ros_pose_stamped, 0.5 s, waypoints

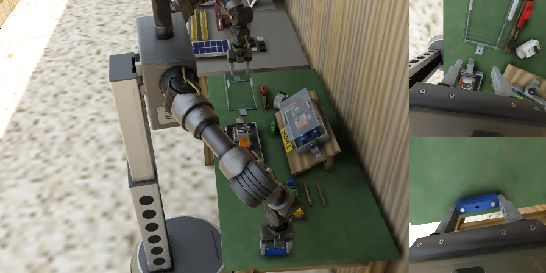R 326 -507 24, 0 0 -100, 99 -10 0, 78. L 396 350 226, 0 0 -100, 99 -13 0, 59. Base. Camera -2 -1370 1329, 9 76 -65, 98 -17 -5
right_pose: {position: {x: 0.3257, y: -0.5072, z: 0.0240}, orientation: {x: -0.743, y: -0.670, z: 0.001, w: 0.002}}
right_gripper: {position: 0.0776}
left_pose: {position: {x: 0.3962, y: 0.3498, z: 0.2263}, orientation: {x: 0.752, y: 0.659, z: 0.001, w: 0.001}}
left_gripper: {position: 0.0589}
base: {forward: 0.0000, left: 0.0000, turn_left: 0.000}

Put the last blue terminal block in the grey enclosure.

right_pose: {position: {x: 0.3250, y: -0.5069, z: 0.0240}, orientation: {x: -0.743, y: -0.670, z: -0.001, w: 0.001}}
right_gripper: {position: 0.0675}
left_pose: {position: {x: 0.3958, y: 0.3501, z: 0.2263}, orientation: {x: 0.752, y: 0.659, z: 0.001, w: 0.001}}
base: {forward: -0.0001, left: 0.0000, turn_left: 0.000}
